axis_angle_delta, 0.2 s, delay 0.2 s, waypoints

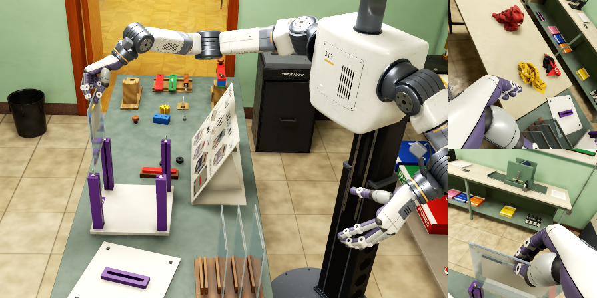R 722 -376 417, 31 32 -89, 85 -52 11, 0, tips 16 42 124, 24 55 126, 6 54 125, -10 43 56, -20 38 54. L 428 381 422, 36 -79 -49, -72 -57 39, 96, tips 15 12 123, 21 -106 124, 4 -106 125, -13 -107 122, -28 -104 102. Base. Camera 1145 944 1134, -47 -70 -54, -85 53 5

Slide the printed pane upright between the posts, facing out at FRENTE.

right position: -0.2 0.0 -0.7; rotation: 0.34 -0.90 -0.28 0.6; thumb: 0.7 4.7 -3.3; index: -0.7 -2.7 -1.5; middle: -0.3 -2.3 -1.6; ring: 0.0 0.0 0.0; little: 0.1 0.0 0.1
left position: 0.0 0.0 0.1
base: 0.0 0.0 0.0
